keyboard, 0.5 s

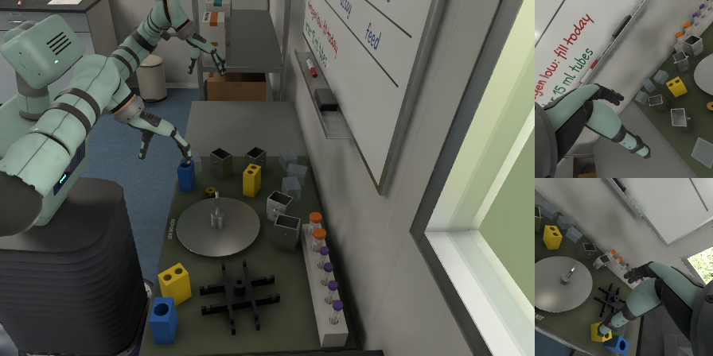R -206 462 667, 0 100 0, 100 0 -3, 81, tips 13 -10 103, 18 89 104, 3 90 105. L -172 440 1102, 0 100 0, -100 0 3, 81, tips 13 10 103, 18 -89 104, 3 -90 105. Base. Camera 801, 2 61 79, 100 -4 0

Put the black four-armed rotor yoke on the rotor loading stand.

B -1 -11 5.3
